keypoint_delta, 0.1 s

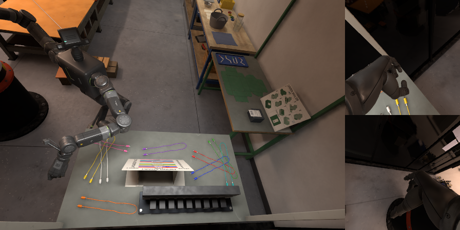R -1028 731 858, 0 100 0, -53 0 -85, 72, tips 15 -12 123, 15 106 124, 6 43 74, -10 40 67, -22 39 60. L -498 999 245, -24 97 7, 26 0 96, 14, tips 17 -26 107, 17 -67 107, 6 -43 74, -10 -40 66, -21 -39 60. Base. Camera 2057, 12 81 57, 99 -15 0

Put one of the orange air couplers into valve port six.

R500500500497500496502500504t500500500i500500500m500500500r500500500l500500500 L544532468493499504493499495t500500500i499500500m500500499l500500500 B500500500
